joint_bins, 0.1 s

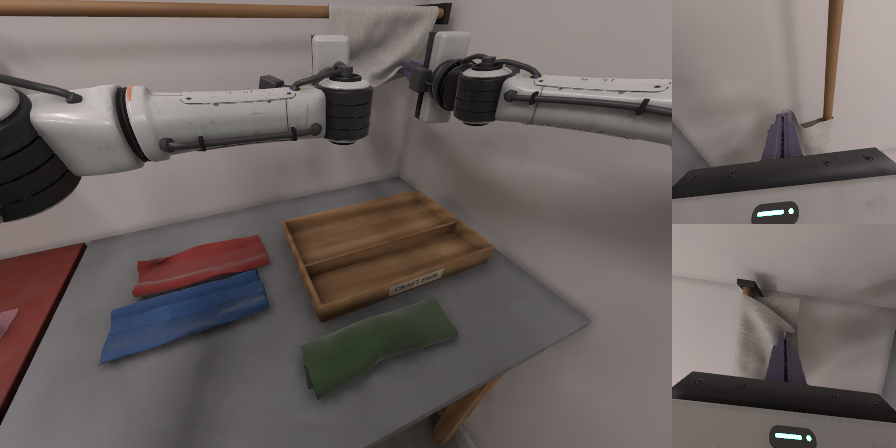R joints 112 31 -109 78 14 -34 7, 795 -150 340, 99 16 1, 1 1 -100, 2. L joints 106 8 -97 77 15 -77 1, 733 30 338, 99 15 1, -1 -1 100, 2. Torso joints 209. Base. Camera 157 0 413, 80 0 -60, 0 -100 0

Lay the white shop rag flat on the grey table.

136 127 122 128 148 131 116 6 131 132 133 130 138 129 122 6 128 128 128 128
